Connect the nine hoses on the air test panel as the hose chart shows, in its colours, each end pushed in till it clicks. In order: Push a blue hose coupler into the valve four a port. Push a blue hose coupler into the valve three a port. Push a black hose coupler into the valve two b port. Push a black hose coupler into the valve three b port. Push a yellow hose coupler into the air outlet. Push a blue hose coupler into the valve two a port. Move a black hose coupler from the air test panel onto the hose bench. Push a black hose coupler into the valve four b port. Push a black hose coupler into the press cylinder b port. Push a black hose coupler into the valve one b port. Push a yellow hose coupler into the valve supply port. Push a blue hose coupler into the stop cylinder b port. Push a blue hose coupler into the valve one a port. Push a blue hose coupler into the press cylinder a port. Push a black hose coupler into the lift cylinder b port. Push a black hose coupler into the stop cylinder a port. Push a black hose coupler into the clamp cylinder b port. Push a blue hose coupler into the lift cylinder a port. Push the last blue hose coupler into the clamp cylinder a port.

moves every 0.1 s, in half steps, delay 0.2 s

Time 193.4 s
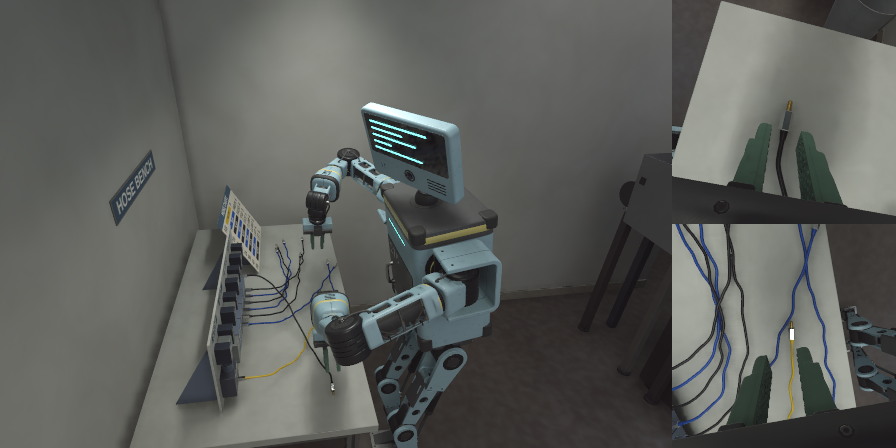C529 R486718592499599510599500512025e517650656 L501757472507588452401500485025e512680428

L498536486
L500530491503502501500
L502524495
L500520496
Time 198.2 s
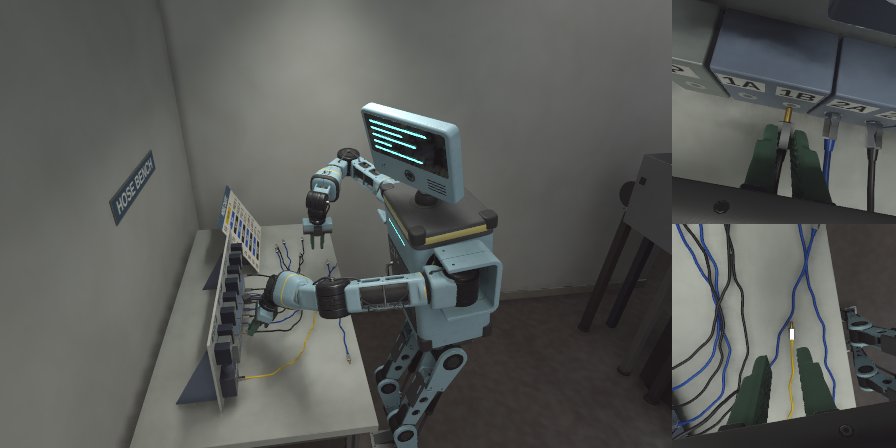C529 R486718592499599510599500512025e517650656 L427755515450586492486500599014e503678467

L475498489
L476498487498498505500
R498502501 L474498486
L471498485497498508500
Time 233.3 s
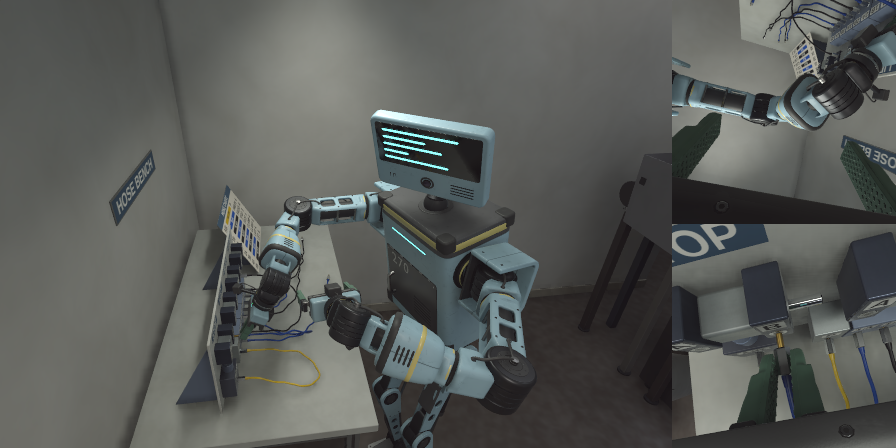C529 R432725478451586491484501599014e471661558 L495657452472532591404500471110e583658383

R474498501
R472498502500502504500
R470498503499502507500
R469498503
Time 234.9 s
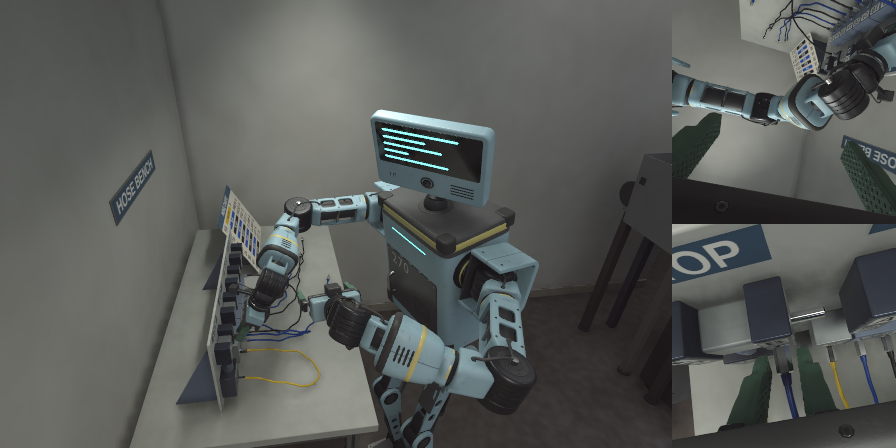C529 R430725478450586492484500599025e471661557 L495657452472532591404500471110e583658383

R507488501
R516474506500502500500
R530460522500510500500e498468519
R545454541500518500500e497460528
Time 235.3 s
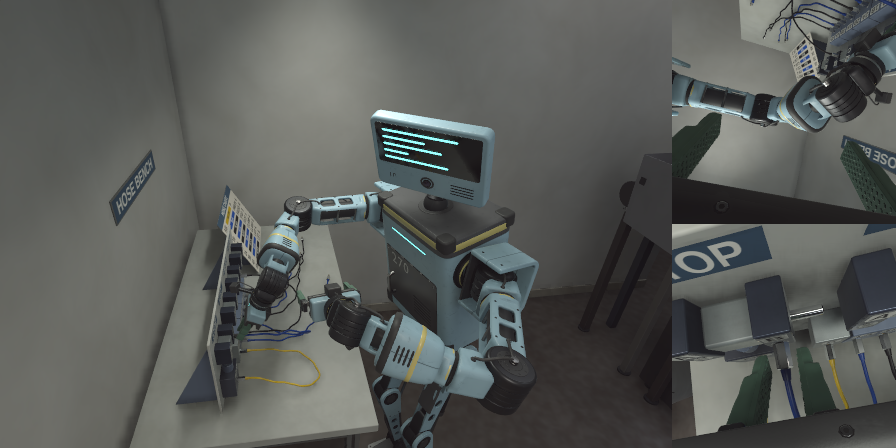C529 R432723479450586492485500599025e471659558 L495657452472532591404500471110e583658383

R553460568501532502500
R558472592501544502500
R556488611502552504500
R549500621503556503500
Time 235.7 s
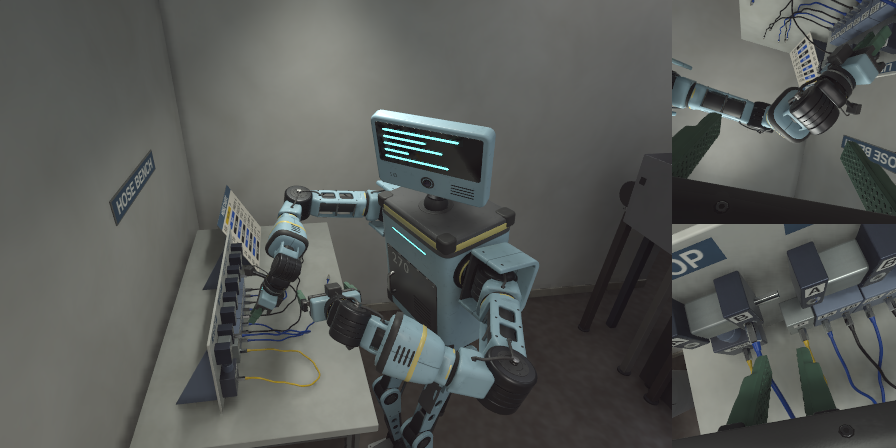C529 R443714492448585503507500600025e470652566 L495657452472531591404500471110e583658383

R543510626503558503500
R538518626503558501500
R534526627503558501500e502496563
R533532628504556500500e505492564
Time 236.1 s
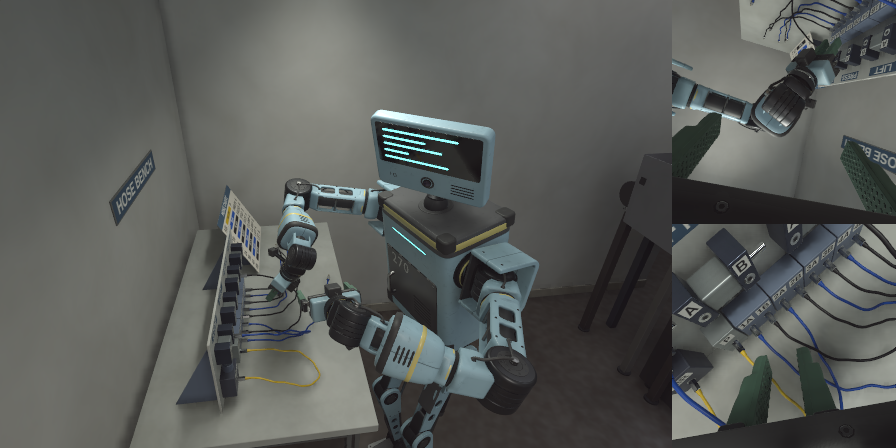C529 R454716522454584528551500586025e470652580 L495657452472531591404500471110e583658383

R531534624504554500500e510490564
R533540624502554499500e513498571
R534542621499552498500
R539546618499550498500
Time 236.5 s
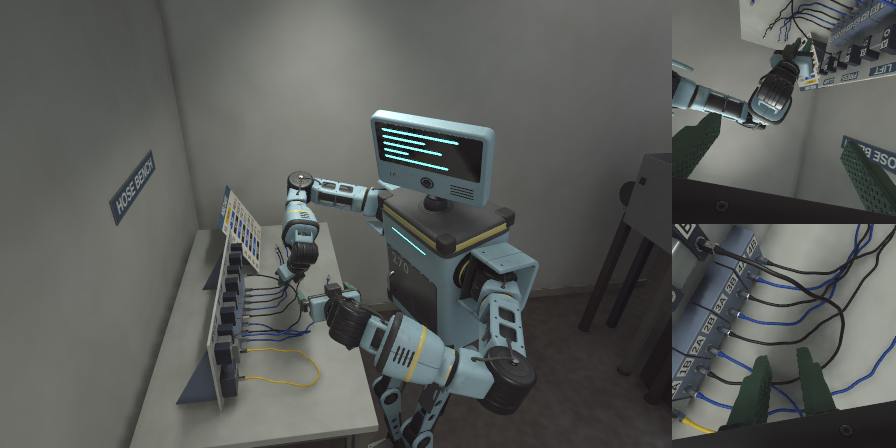C529 R461724548468583545581499559025e472651594 L495657452472531591404500471110e583658383

R543544612499546498500
R547546611497544499500
R552548608497540499500
R557548604497536499500
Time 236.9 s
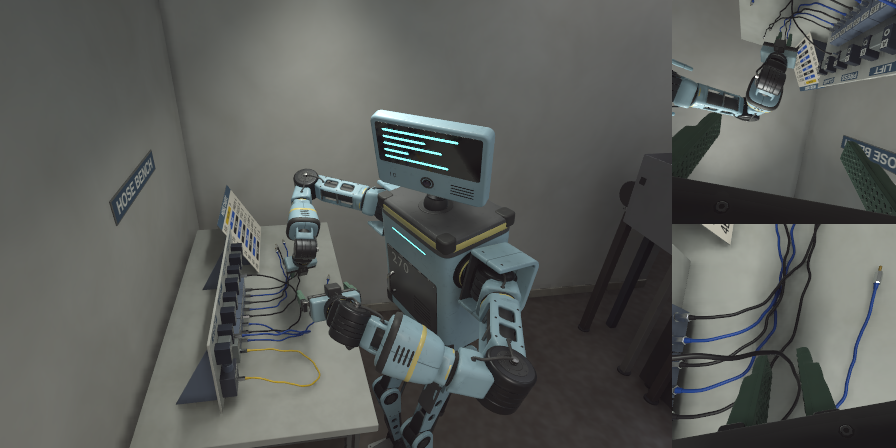C529 R469732570483584551595499533025e478658614 L495657452472532591404500471110e583658383

R561548600497534499500
R564548596496532500500
R563550590496528500500
R561552584498524501500
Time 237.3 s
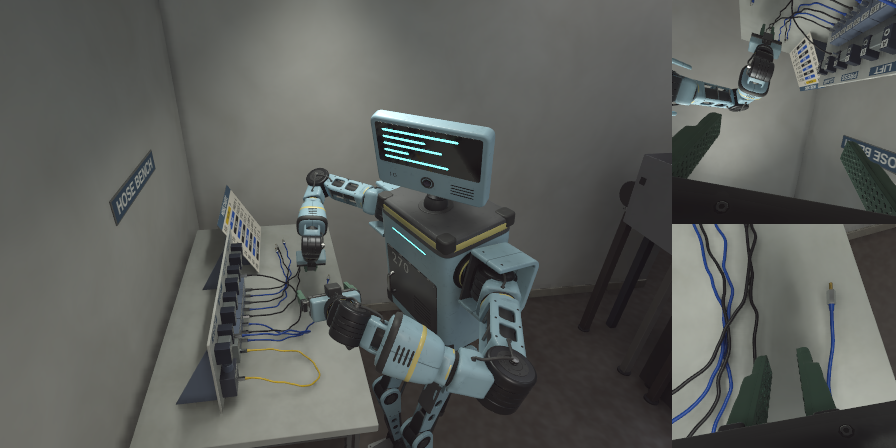C529 R482743592497586551600500507025e492664634 L495657452472532591404500471110e583658383

R553550572500518500500
R542544558498512501500
R526532537498506501500
R515522522500504500500
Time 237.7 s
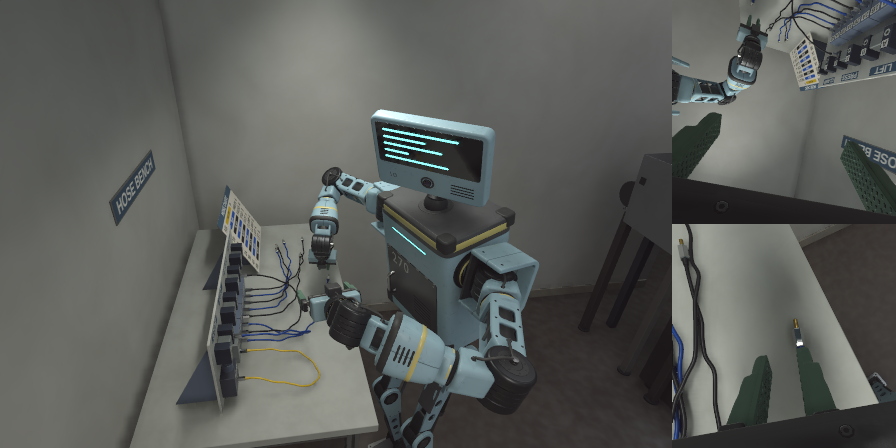C529 R494753608504587550600500493025e507668646 L495657452472532591404500471110e583658383

R506510508
R501502502
hold
hold
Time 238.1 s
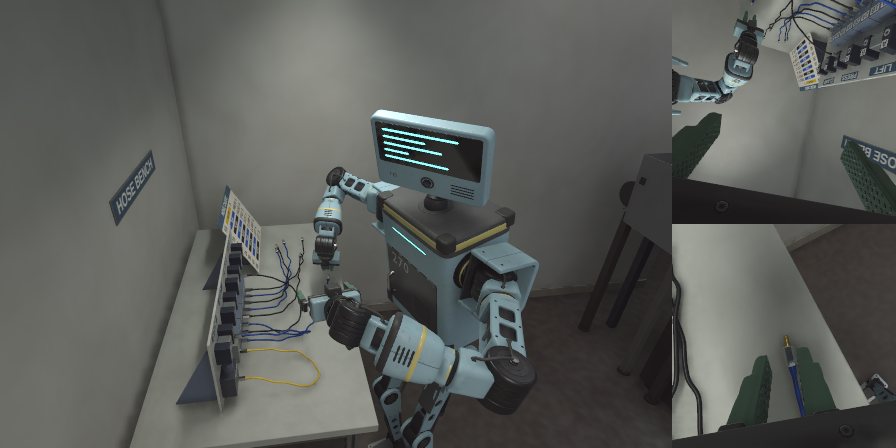C529 R496756611504587550600500491025e509668647 L495657452472532591404500471110e583658383

R500508500
R500518500
R502530499
R503540501e486516489
R503538503
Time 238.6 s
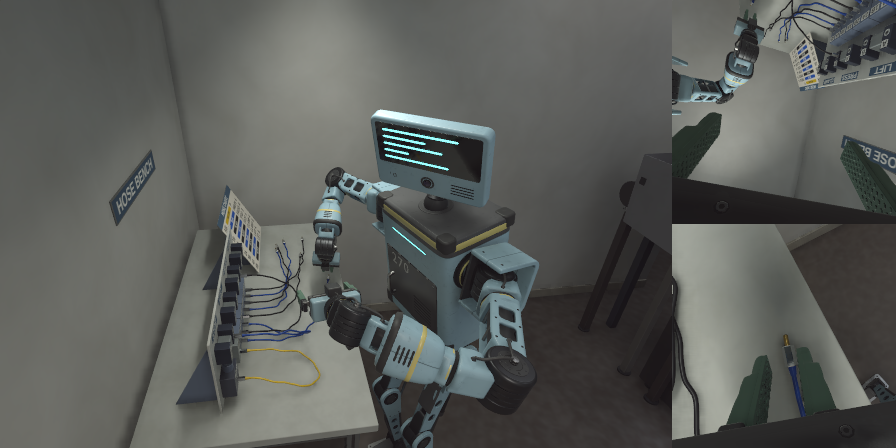C529 R496761611504587550600500491025e507669646 L495657452472532591404500471110e583658383

R503534503
R499526503
R499524503
R501518502
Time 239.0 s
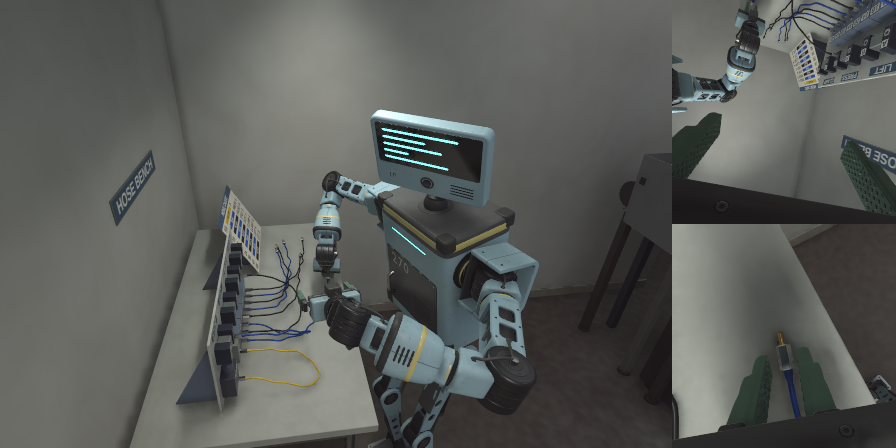C529 R497768611504587550600500491025e504672644 L495657452472532591404500471110e583658383

R501510502
R501504502
R500502500
hold
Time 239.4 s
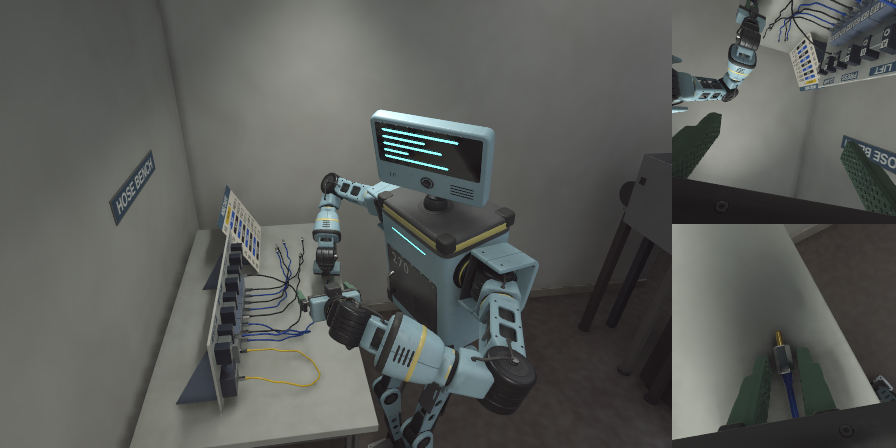C529 R497770612504587550600500491025e503673643 L495657452472532591404500471110e583658383

hold
R500500500500500500475
hold
hold
hold
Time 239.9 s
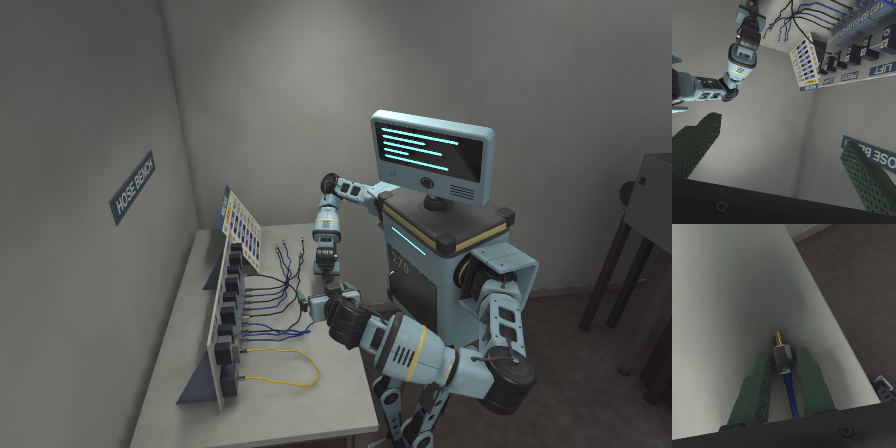C529 R497770612504587550600500491014e503673643 L495657452472532591404500471110e583658383

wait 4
R501500502
hold
hold
hold
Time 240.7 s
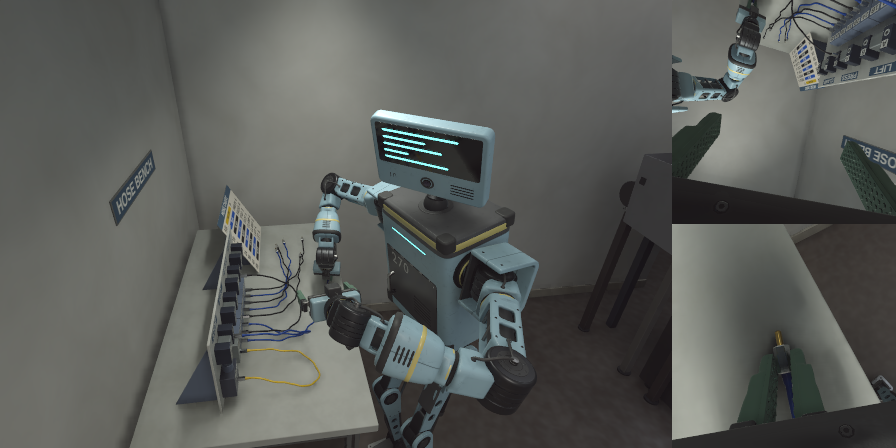C529 R497770612504587550600500491014e503673643 L495657452472532591404500471110e583658383

R494488501499500498500
R486474498499500494500
R470458483499498487500
R460444466499494478500
R460438437499488474500
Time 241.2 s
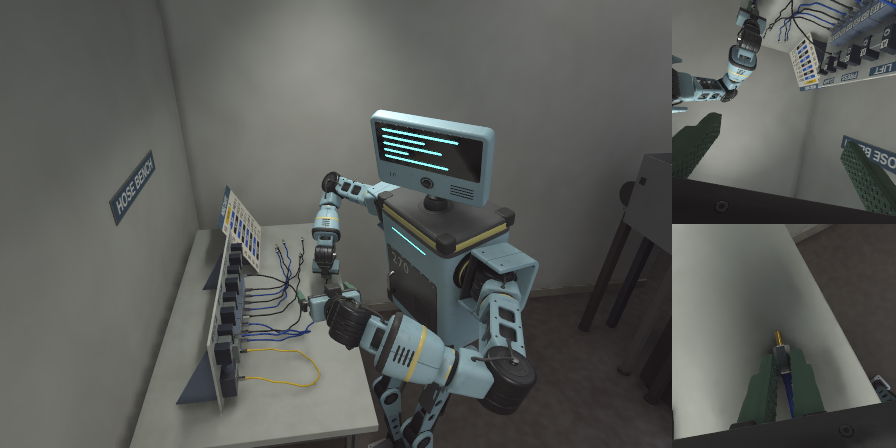C529 R493765610508587549600495492014e504671644 L495657452472532591404500471110e583658383

R470442410499482474500
R484450393503478477500e417498419
R496456385502474481500
R503460382503470488500
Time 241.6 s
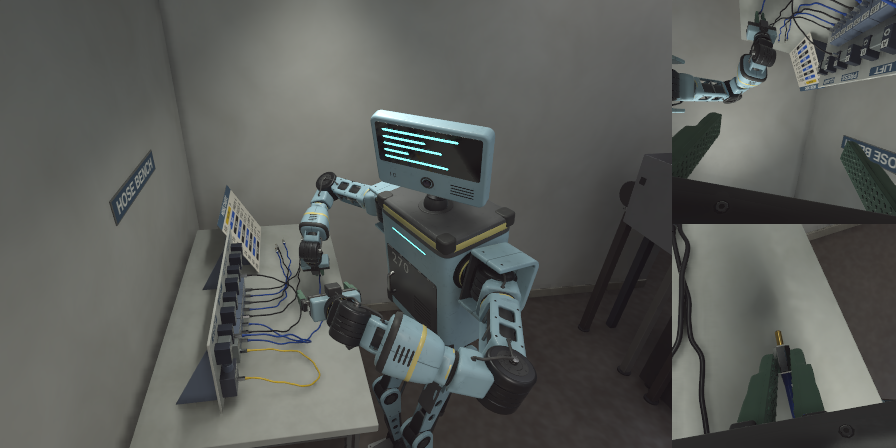C529 R487752593518584550597477504014e491671632 L495657452472532591404500471110e583658383

R507464380502468490500
R507464380503464492500e438494375
R507464380502462495500e445472362
R500464381500458500500e457452359
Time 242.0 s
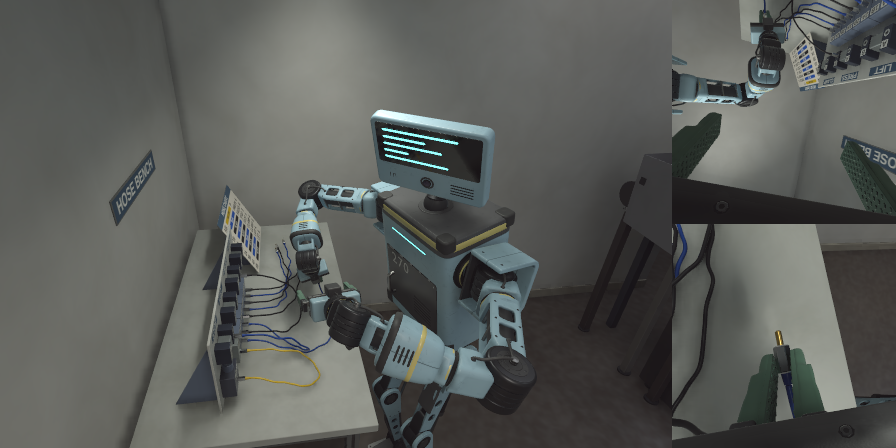C529 R487745570513582555592469523014e476671608 L495657452472532591404500471110e583658383

R496466385497452503500e474444362
R485462390495448504500e488440378
R476462401494446505500e499452408
R462466418490444507500e504464446
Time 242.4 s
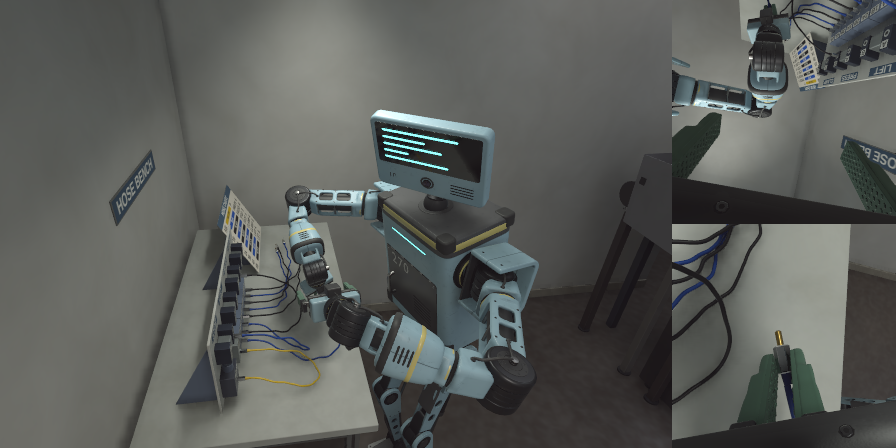C529 R486737544493582556579470553014e469659578 L495657452472532591404500471110e583658383

R449464433486442509500
R434468453486442509500
R420470471484442508500
R406474493483446506500
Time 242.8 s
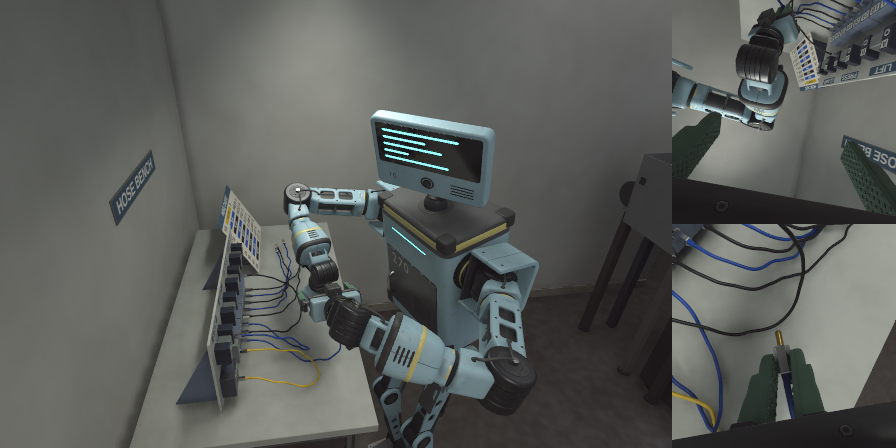C529 R477730527468585542551479583014e470652572 L495657452472532591404500471110e583658383

R395476511483448506500
R388482525485452505500
R388490534486458502500
R400498535487466501500
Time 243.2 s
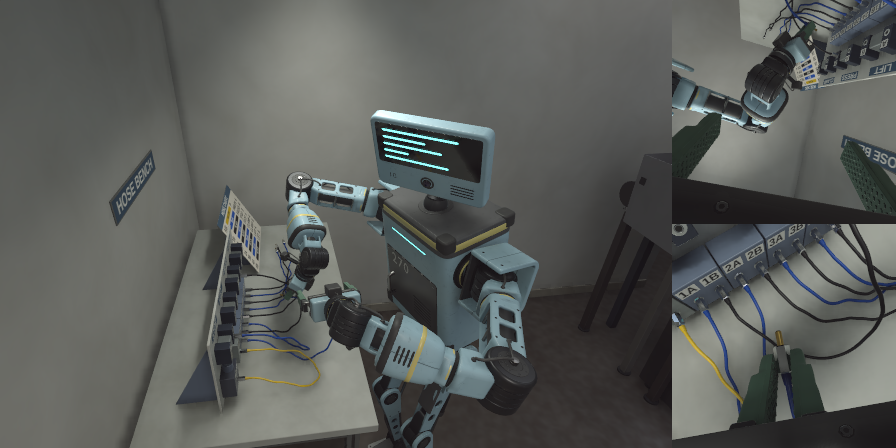C529 R456724527452587515514491599014e472649593 L495657452472532591404500471110e583658383

R413502531490474502500
R431506523494480501500
R448510517497486499500
R465510510498492501500
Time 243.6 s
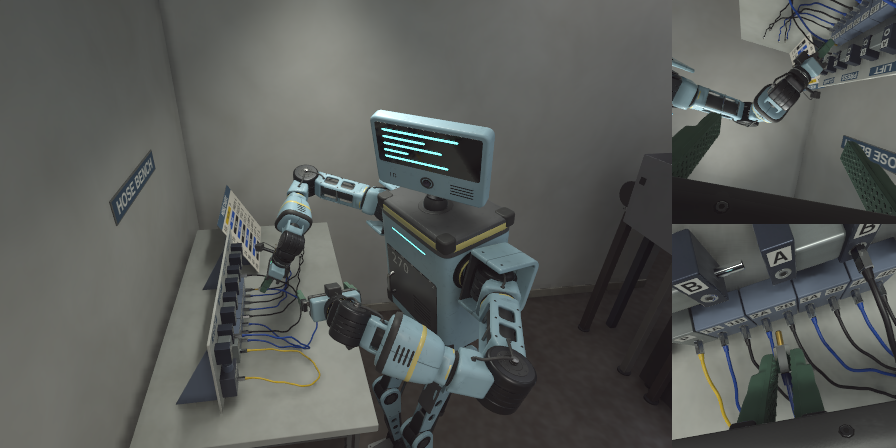C529 R436724534450587496491499600014e476652609 L495657452472532591404500471110e583658383

R478506506498496501500
hold
R498500501
R500500500
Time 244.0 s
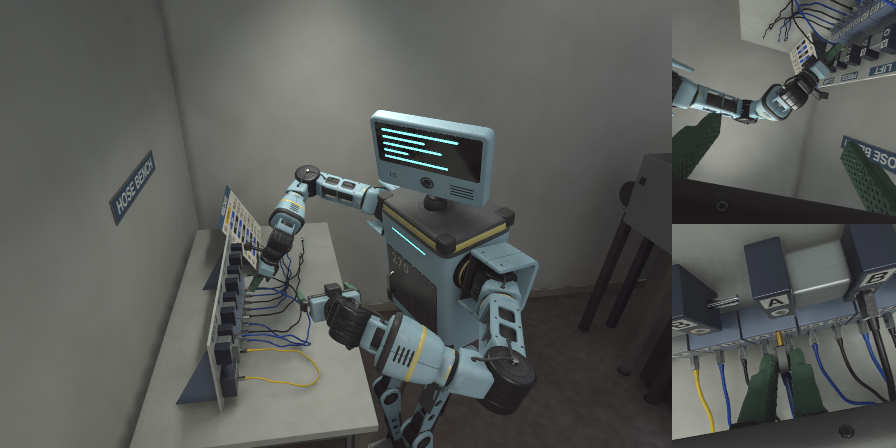C529 R429725536450587492485500599014e477653611 L495657452472532591404500471110e583658383

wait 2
R495500503
R488500503
R484500503
R482498499
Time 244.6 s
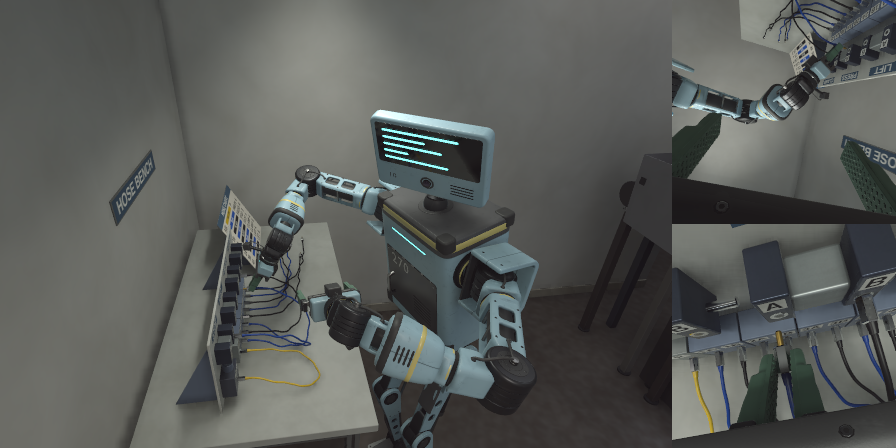C529 R428725537450587492485500599014e477653611 L495657452472532591404500471110e583658383

R481498498
R481498498499500503500
R481498498
R479498498498500505500
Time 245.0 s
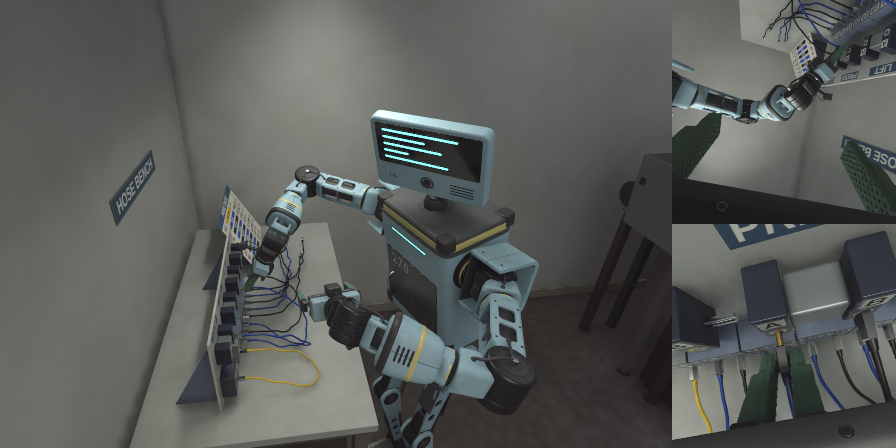C529 R424725536451587492485500599014e476653610 L495657452472532591404500471110e583658383

R477496497
R475496498499500507500
R471494498
R469494499500502509500
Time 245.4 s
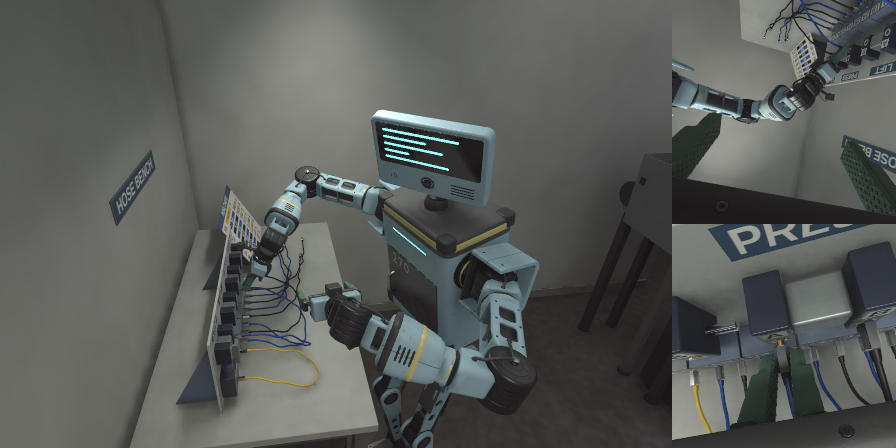C529 R423725536450586492485501599014e476653609 L496657452472532591404500471110e583658383

R476494500499502507500
R478496499
R491498500499500503500
R503500501500500500500
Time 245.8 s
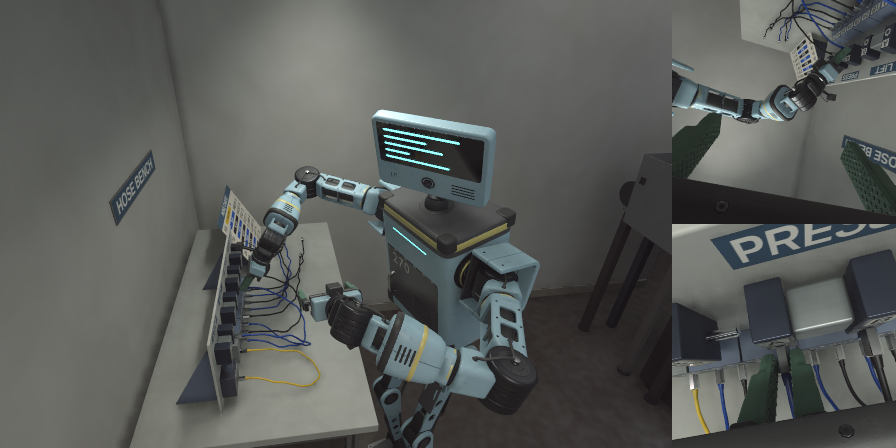C529 R422725536450586492485500599014e476654609 L496657452472532591404499471110e583658383

R504500500
R504500500
R504500500
hold
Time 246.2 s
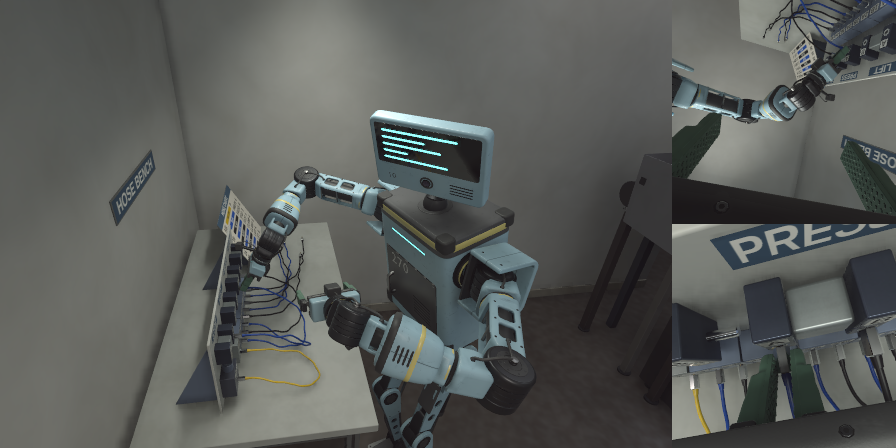C529 R422725536449586492485500599014e476653609 L495657452472532591404500471110e583658383

R500500500500500500500
hold
hold
hold
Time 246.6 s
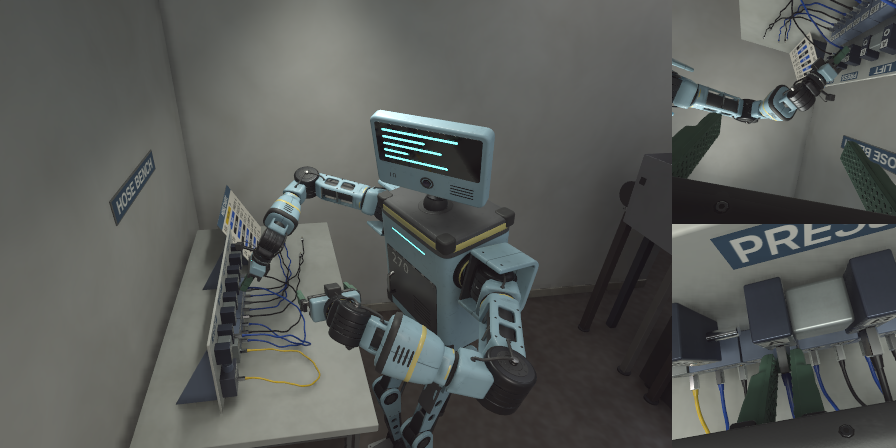C529 R422725536449586492485500599014e476654609 L495657452472532591404500471110e583658383

R503500501500500500511
hold
R507498501501500497500
hold
hold
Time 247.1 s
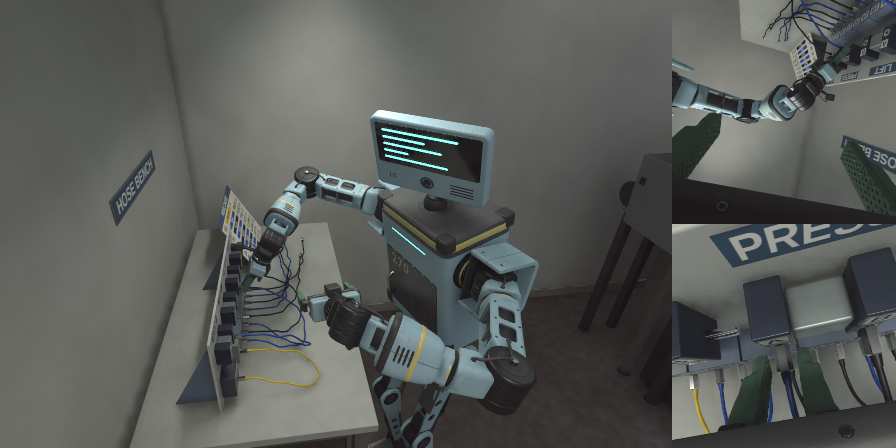C529 R423725536450586492485500599025e476653609 L495657452472532591404500471110e583658383

R505492502
R513480505
R522466519500506500500
R533458538500514500500
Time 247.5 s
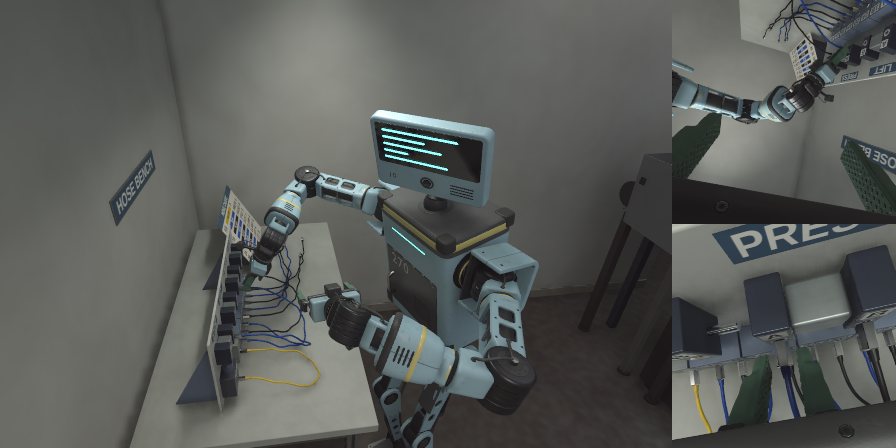C529 R424723537450586492485500599025e477653611 L495657452472532591404500471110e583658383

R538462568500526500500
R537476595499536498500
R533492615499542498500
R529504621500542500500
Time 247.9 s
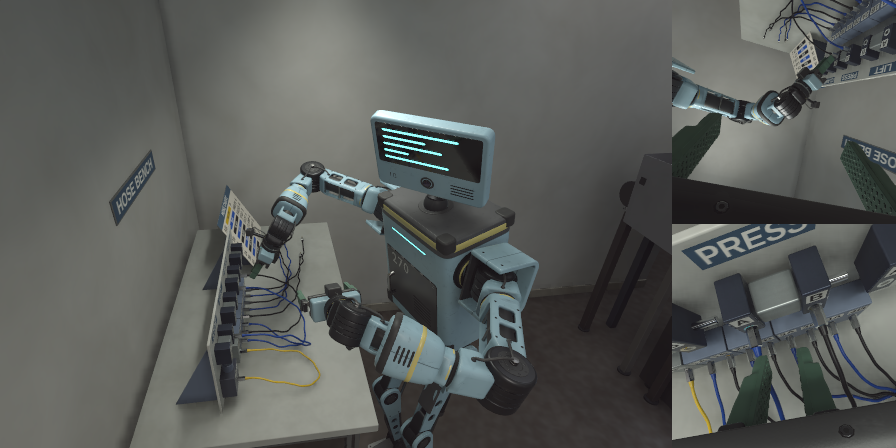C529 R431715550450586501503501600025e483652622 L495657452472531591404500471110e583658383

R526514624500540500500
R526518624502538499500
R525522625502536499500
R523524622500534500500
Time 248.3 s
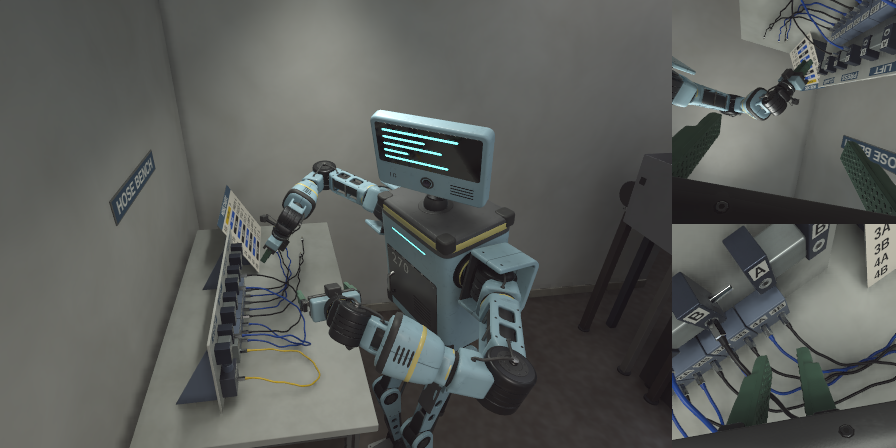C529 R438717577452586516532501595025e496658638 L495657452472531591404500471110e583658383

R523528622500532500500
R524528619500530500500
R524530619502530499500e580534540
R521530618502530499500e575534534
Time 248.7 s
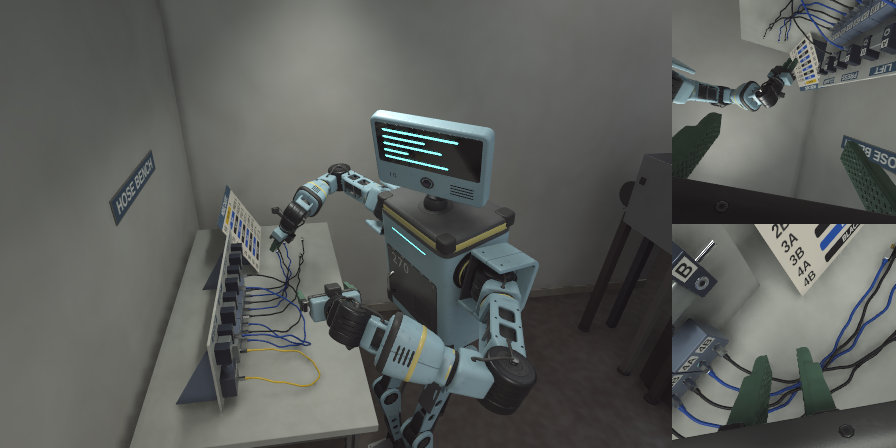C529 R443723603457586526554501584025e513665650 L495657452472532591404500471110e583658383

R521532618500528500500e572534526
R522532620500530500500e569528521
R524532619500530500500e562524515
R523536617499532498500e554518512
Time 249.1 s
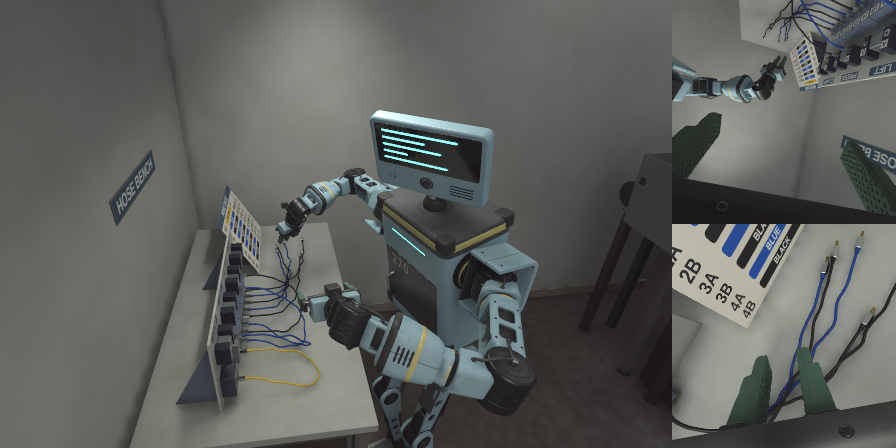C529 R448730629464586535571501570025e529672656 L495657452472532591404499471110e583658383

R522534615500532500500e543516507
R523540617502534499500e533512505
R522542615500534500500e523510503
R519540612498536501500e512506501
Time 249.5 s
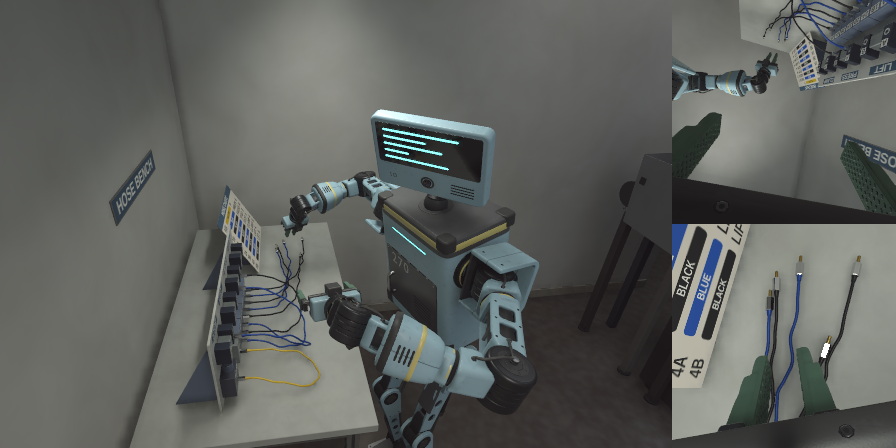C529 R454739658476587544588500548025e539676658 L495658452472532591404500471110e583658383

R521546607500536500500e497504499
R521550603502534499500e490502498
R516548587502528499500e485506496
R511544567500522500500
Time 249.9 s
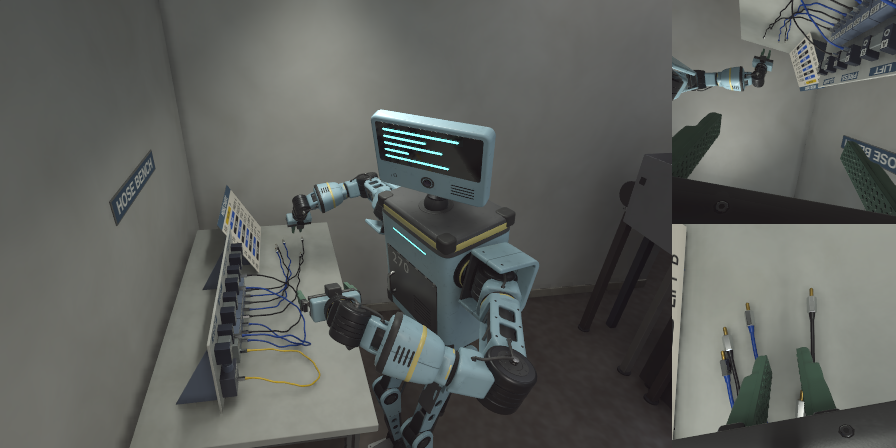C529 R459749681488587548597500524025e539677658 L495657452472532591404500471110e583658383

R508538547500516500500
R504522527501510502500
R502512510e491490500
R502504504
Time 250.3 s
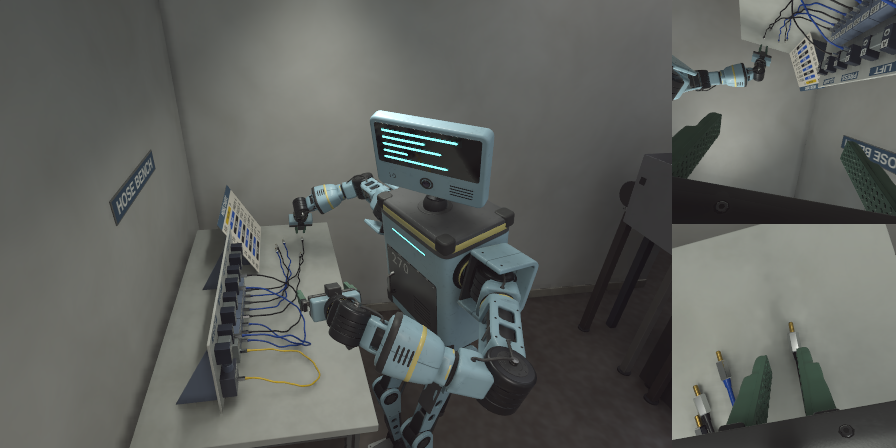C529 R461756690493587549599500514025e535677657 L495657452472532591404500471110e583658383

hold
hold
hold
hold
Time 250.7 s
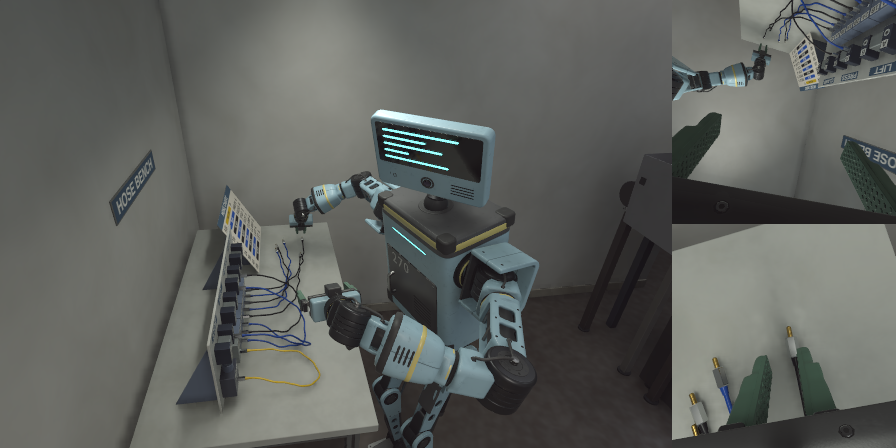C529 R461756690493587550599500514025e535676657 L495657452472532591404500471110e583658383

R499500498
R497500499
hold
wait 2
R503508501
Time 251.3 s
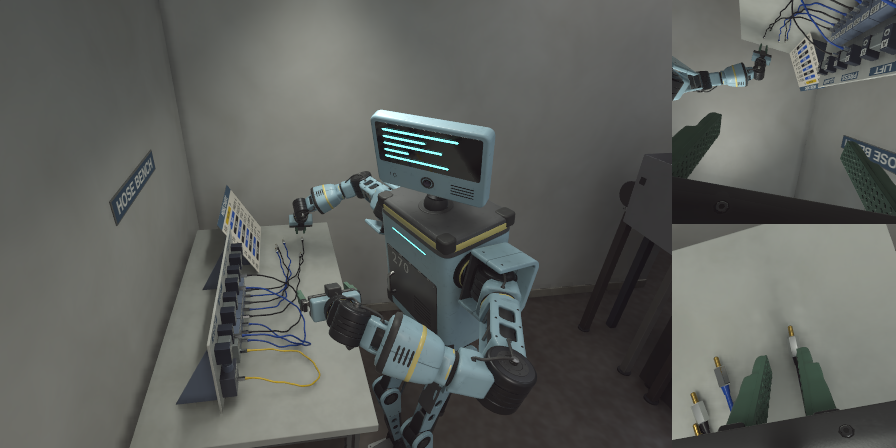C529 R461756690493587549599500514025e534676657 L495657452472532591404500471110e583658383

R505516506e491492500
R506528513e481482498
R507536515500502500500e472480496
R506538513e471486494
R502530510e470484492
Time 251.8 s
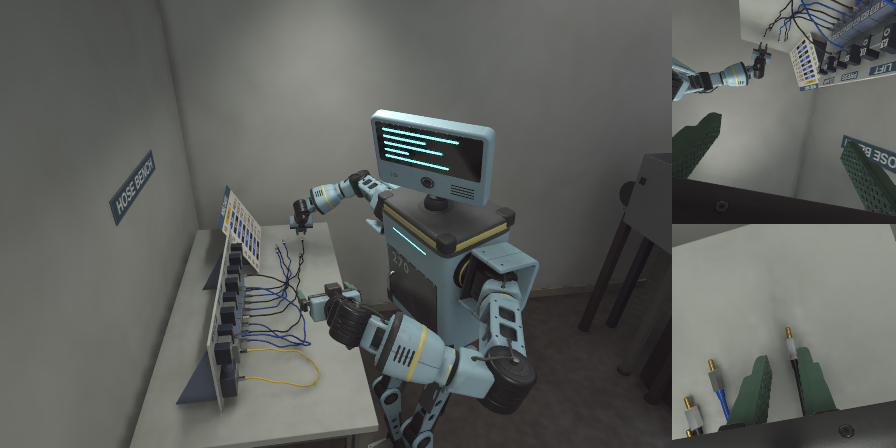C529 R462761692493587550599500514025e530673656 L495658452472532591404500471110e583658383

R504528509e468486493
R502524504e472490491
R499516503
R501512502
